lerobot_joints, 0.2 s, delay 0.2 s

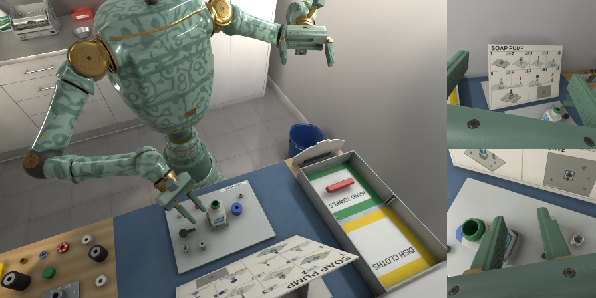R joints 38 56 -57 120 38 -66 -108, 503 -224 1011, 73 18 -66, 23 -97 -1, 35. L joints 42 57 -14 127 -117 54 -7, 486 196 1335, 70 -70 -15, -70 -71 4, 110. Torso joints 433. Base. Camera 796 -340 1670, -51 39 -77, 64 77 -3
{"right_j1.pos": 38.5, "right_j2.pos": 55.6, "right_j3.pos": -57.5, "right_j4.pos": 119.9, "right_j5.pos": 38.5, "right_j6.pos": -65.7, "right_j7.pos": -107.7, "right_grip.pos": 31, "left_j1.pos": 41.6, "left_j2.pos": 57.2, "left_j3.pos": -14.1, "left_j4.pos": 126.9, "left_j5.pos": -116.7, "left_j6.pos": 54.0, "left_j7.pos": -6.7, "left_grip.pos": 100, "t1.pos": 432.9, "forward.pos": 0.0, "left.pos": 0.0, "turn_left.pos": 0.0}

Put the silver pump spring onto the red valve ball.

{"right_j1.pos": 29.9, "right_j2.pos": 54.5, "right_j3.pos": -55.4, "right_j4.pos": 112.7, "right_j5.pos": 25.7, "right_j6.pos": -66.7, "right_j7.pos": -94.1, "right_grip.pos": 31, "left_j1.pos": 41.6, "left_j2.pos": 57.2, "left_j3.pos": -14.1, "left_j4.pos": 126.9, "left_j5.pos": -116.7, "left_j6.pos": 54.0, "left_j7.pos": -6.6, "left_grip.pos": 100, "t1.pos": 432.9, "forward.pos": 0.0, "left.pos": 0.0, "turn_left.pos": 0.0}
